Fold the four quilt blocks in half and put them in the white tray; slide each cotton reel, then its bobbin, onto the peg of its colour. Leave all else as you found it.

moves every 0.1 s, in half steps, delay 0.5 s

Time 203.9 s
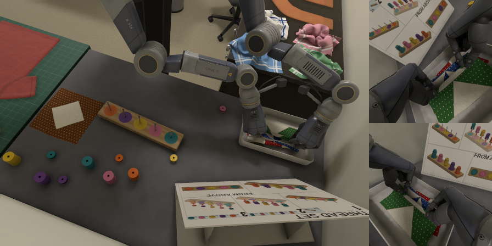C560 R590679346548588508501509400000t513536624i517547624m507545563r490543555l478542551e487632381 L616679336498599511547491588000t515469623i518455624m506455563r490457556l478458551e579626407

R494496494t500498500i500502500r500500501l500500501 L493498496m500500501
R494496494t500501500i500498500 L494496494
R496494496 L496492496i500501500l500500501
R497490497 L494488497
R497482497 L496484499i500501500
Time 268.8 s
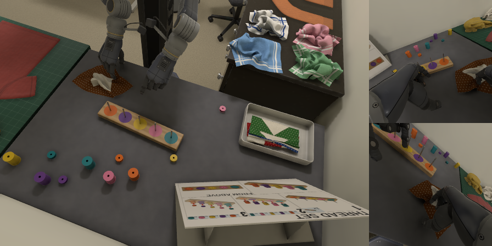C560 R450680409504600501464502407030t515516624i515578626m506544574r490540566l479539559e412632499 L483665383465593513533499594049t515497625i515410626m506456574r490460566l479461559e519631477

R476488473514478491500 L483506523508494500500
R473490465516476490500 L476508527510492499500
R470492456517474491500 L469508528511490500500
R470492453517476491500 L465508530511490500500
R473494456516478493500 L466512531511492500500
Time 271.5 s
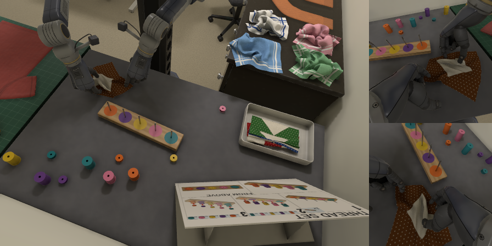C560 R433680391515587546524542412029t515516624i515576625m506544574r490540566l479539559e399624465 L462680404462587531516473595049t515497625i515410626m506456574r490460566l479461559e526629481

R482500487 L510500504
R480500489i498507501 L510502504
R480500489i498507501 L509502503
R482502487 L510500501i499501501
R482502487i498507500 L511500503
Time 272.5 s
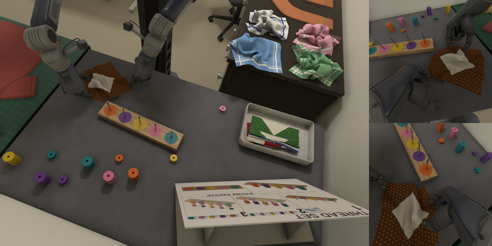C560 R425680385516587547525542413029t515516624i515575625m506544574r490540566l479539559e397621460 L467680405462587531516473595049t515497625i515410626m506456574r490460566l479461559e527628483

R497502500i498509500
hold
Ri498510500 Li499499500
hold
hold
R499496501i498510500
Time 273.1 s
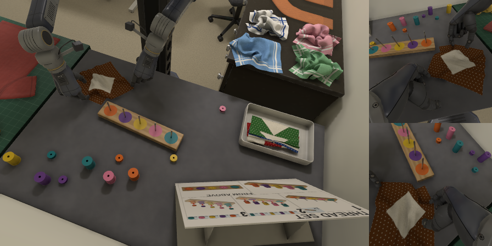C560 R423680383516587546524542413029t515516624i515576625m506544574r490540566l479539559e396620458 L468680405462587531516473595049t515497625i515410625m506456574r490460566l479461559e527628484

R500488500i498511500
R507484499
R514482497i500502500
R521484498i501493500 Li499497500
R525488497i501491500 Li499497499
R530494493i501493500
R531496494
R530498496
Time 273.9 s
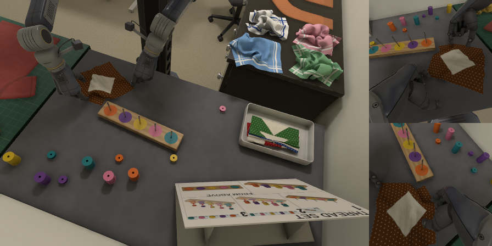C560 R424678383515587547524542413034t515516624i513587625m506544574r490540566l479539559e396620458 L468680405462587531516473595048t515497625i515411626m506456574r490460566l479461559e527628484

R527504498
R518514498
R511520500 Li500497500
R504518501
R501514501
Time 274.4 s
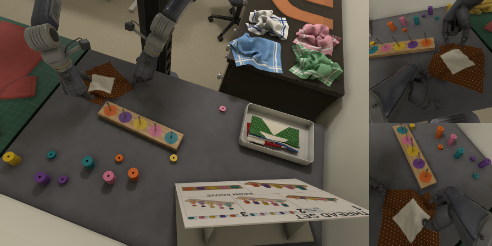C560 R431676381515587547524543413030t514516624i515578625m506544574r490540566l479539559e399619455 L468680405462587531516473595049t515497625i515410625m506456574r490460566l479461559e527628484

R497508497 Li499497500
R494504494
R490502490t501500500
R486502486i500504500
R484500485i499505500
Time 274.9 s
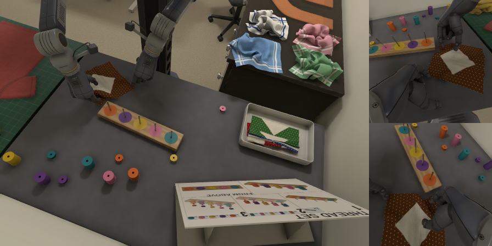C560 R435680381515587547524543413030t514516624i515578625m506544574r490540566l479539559e401619454 L468680405462587531516473595049t515497625i515410625m506456574r490460566l479461559e527628484

R486500483 Li499497500
R486500483i499506501
R486500483i499506501
R486500483i499507501
R487502485
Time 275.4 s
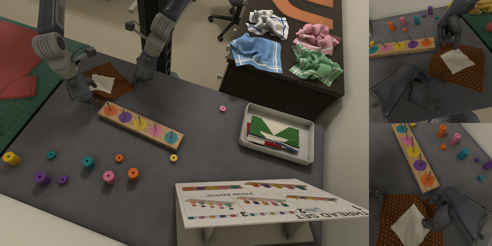C560 R433680378516587547524542413028t515516624i516574625m506544574r490540566l479539559e401617452 L468680405462587531516473595049t515497625i515410625m506456574r490460566l479461559e527628484

R489502486i499508500
R491502492i498508500
Ri498509500
R497502500
Ri498509500
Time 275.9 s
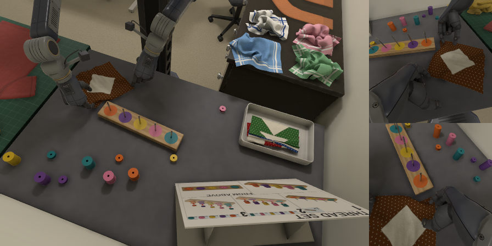C560 R430680374516587547524542413029t515516624i516575625m506544574r490540566l479539559e401613448 L468680405462587531516473595049t515497625i515410626m506456574r490460566l479461559e527628484

Li499496499
R499500501500500500500t500501500i498508500 L499500501t500498499i500500499
R497486503496498499500 L497486503496498499500t500495500i500503500
R497472503490494496500 L494470503491494494500t500492500i500509500m500501499r500500499
R497464506487492493500i500499500 L490464504489488492500t501480499i502522499m500500497r500500497l500499498
R494464509484490490500i501494500e479514524 L487470507486486489500t500499500i500502500m500501500r500500501l500500501
R492470509486488489500e479512521 L483478506486482489500t500496500i500505500m500500501r500500501l500500501
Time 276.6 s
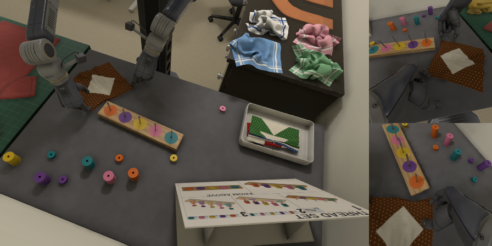C560 R428680371516587546524542413029t515516624i515576625m506544574r490540566l479539559e401612445 L468680405462587531516473595049t515497625i515410626m506456574r490460566l479461559e527628484

R486478509489488492500i501496500 L477486503489480489500t499506500i499494500
R480482506489488492500 L473492502490476487500
R476486504489488492500 L472494500491474486500
R475488506491488492500 L472494500494474486500
R476490507491488492500 L470494502496474487500
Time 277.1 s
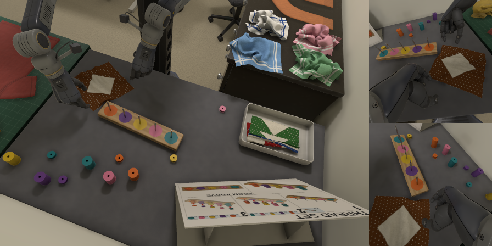C560 R427673372518591538532531411030t515517624i514580625m506544574r490540566l479539559e396616452 L466674405466592519505481598030t516484624i516422625m506457573r490460565l478461559e530627486

R477494509491488492500 L470496502497474486500
R479496510490488493500 L473498502497474486500
R482498510491488494500 L475502500499474487500
R482500510491490494500 L473504499500476486500
R482502510491490494500 L473506499500476486500
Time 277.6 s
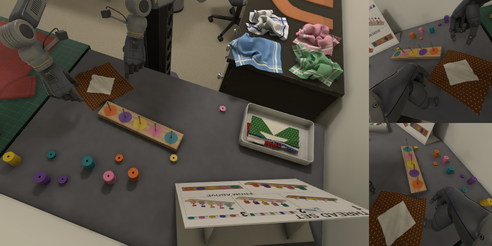C560 R421669373521593531545519413029t515516624i515577625m506544574r490540566l479539559e393618456 L459672405475597505481490598035t515488624i515419625m506456574r490460566l478461560e526630477

R483502509493490493500 L473508499501476487500
R483502509493490493500 L475512497503476486500
R484502507491490494500 L475512497504476487500
R489502506494492497500 L479510499504480490500
R492502506496496499500 L487506499503486494500
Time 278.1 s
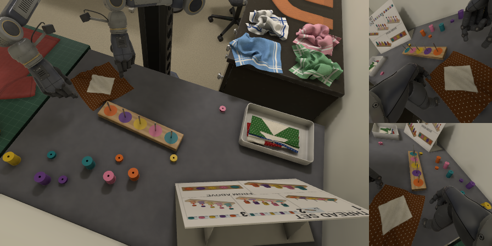C560 R416668374524594526554510416029t515516624i515577625m506544574r490540566l479539559e391618458 L452672404486599499459495591035t515488624i515419625m506456574r490460566l478461560e519632463

L496502501
L500500503500498500500
R504498501500498500500
hold
hold
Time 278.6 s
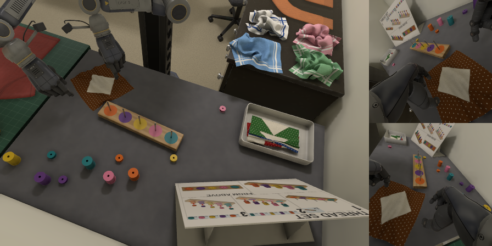C560 R412669376526594522561501421029t515516624i515577625m506544574r490540566l479539559e390619459 L446675403499600499440500580035t515488624i515419625m506456574r490460566l478461560e505631448

L503510500
L507522501
L506526503
L504524501
L501520501
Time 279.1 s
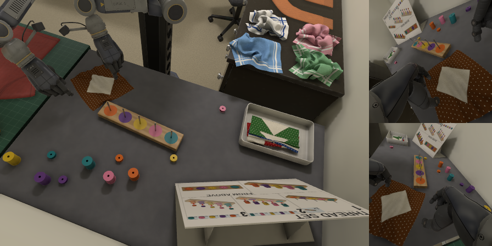C560 R411670376527594521563500422029t515516624i515577625m506544574r490540566l479539559e390619460 L445675403500600500437500578035t515488624i515419625m506456574r490460566l478461560e503630447

L501516501
L500510503
L501504501
L501502501
hold
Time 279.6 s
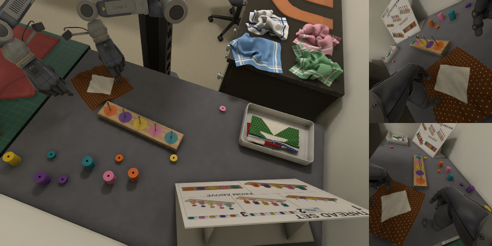C560 R411670376527594521563500422029t515516624i515577625m506544574r490540566l479539559e390619460 L446680403500600500437500578035t515488624i515419625m506456574r490460566l478461560e504631448

L501502501
hold
Lt501500500
hold
Lt501495500i500504500
L500502503t500488500i500512500
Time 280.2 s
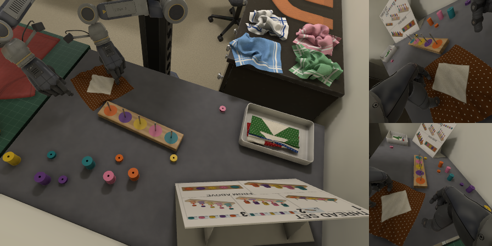C560 R411670376527594521563500422029t515516624i515577625m506544574r490540566l479539559e390619460 L445683403500600499438500578036t515488624i515419625m506456574r490460566l478461560e504631448

L499502504
L499502507t500489500i500512500
L499504507t501494499i501507499
L499504507t502482495i503520495m500500497r500500498l501499498
L497504509t503472490i505532489r500500497
R500498503 L497502509t503473490i505530489m500500497l501500497
L497498506t502484494i503515494m500500497r500500497l500500498
L497498506500500500500t500491498i500509498m500500497r500500497l500500498
Lt499496499i494503499m500500497l500500498
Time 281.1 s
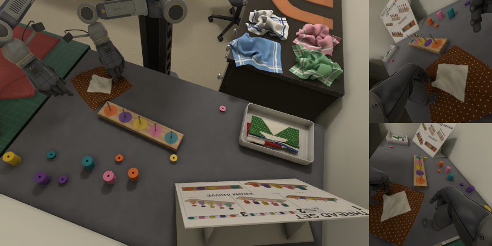C560 R411670376527594521563500422029t515516624i515577625m506544574r490540566l479539559e390619459 L445683403500600499437501578020t515476624i514427626m507456574r490460566l478461560e503631447

Lt500499501i495501500m500500497r500500497l501499498
Lt501500501i498500500m500500497l501499498
Lt502502502i499499501m500500497r500499497l500499498
Lt501503502i499498502m500499498
Lt500504502i499497502m500499500r499498499
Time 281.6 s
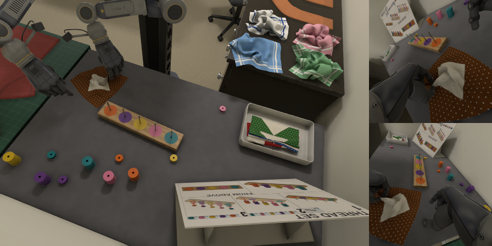C560 R411670376527594521562500422029t515516624i515577625m506544574r490540566l479539559e390619460 L444683405500600499437500578000t516459620i522447622m507456569r490460561l479460556e503630447

Lm500500502r499499501l500500501
Lm500501504r500500503l500501502
Lt500502501i500499501m500501504r500501504l500501503
Lt501493498i501507498
Lt502482493i503518492m500499500r499500500l501500500
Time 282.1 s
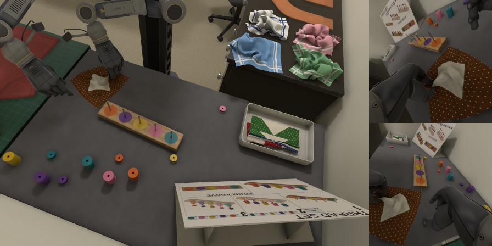C560 R411670376527594521563500422029t515516624i515577625m506544574r490540566l479539559e390619460 L444683405500600500438500578000t515461622i517445623m507456565r491459558l479459553e503630447

L500502503t503473487i505526486m500500498r500499498l501499498
Lm500500497r500499497
Lt503474487m500500497l500499498
Li505526486m500500497r500499497l500500498
Ll500499498
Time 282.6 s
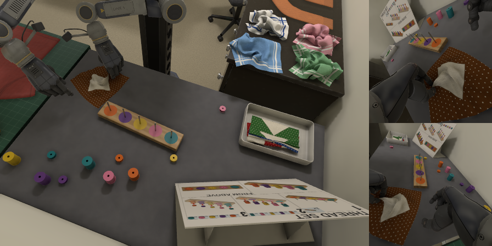C560 R411670376527594521563500422029t515516624i515577625m506544574r490540566l479539559e390619460 L444683405500600500437500578000t515461623i517446624m507457569r490459561l478460556e503630447

Lt503474487m500499498
Li505527486r500499499l500499499
hold
Lt503473487m500500499
hold
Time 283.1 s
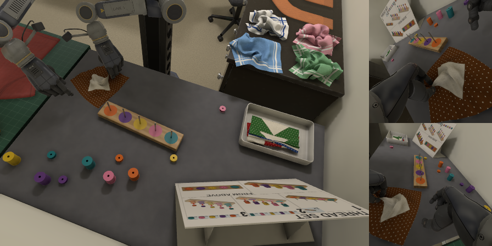C560 R411670376527594521563500422029t515516624i515577625m506544574r490540566l479539559e390619460 L444683405500600499437500578000t515460623i517446624m507456565r490458557l478459552e503630447

Rt499497500i500503500 Li505527485
R504500504 L501498501497500503500
R507504507t500497500 L503496503496500507500
R513506510499500501500 L503490503492500511500t503472487
R517506514 L506488503487500516500
R520508517499500501500 L506486503486500517500i505528485
R520508517497500503500 L506488503486500517500
R521510518 L506490503486500517500t503472486
R523510517497500503500 L507490501486500517500i506529484
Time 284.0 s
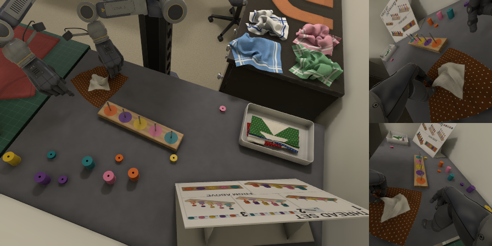C560 R412670377527594521563500422033t515514624i515580625m506544574r490540566l479539559e390619460 L444683405498600498437500578000t516460623i517446624m507455563r490457556l478458551e504631448

R523508517497500503500 L506490500486500517500
R524508518499500504500 L504492501486500517500
R524508518497500506500 L504494504486500517500
R524510521496500504500 L506494503486500517500
R521508518497500503500 L504494501489500514500
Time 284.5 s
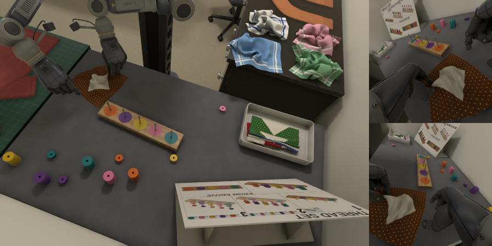C560 R417673381525595520562500422033t515513624i515580625m506544574r490540566l479539559e394623466 L444679405481597485438500578000t515460623i517446625m507455563r490457556l478458551e513632457

R516506513497500503500 L504496501493500510500
R510502507 L501498501496500504500
hold
hold
hold
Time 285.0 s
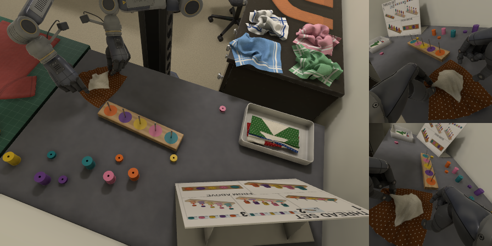C560 R422675385521596517562500422033t515513624i515580625m506544574r490540566l479539559e397626471 L445677405468591474438500578000t515460623i516446625m507455563r490457556l478458551e519632463

L501500501
hold
R501502501501500499500t500497500i500503500
R503506503503500494500
R504512504503500494500
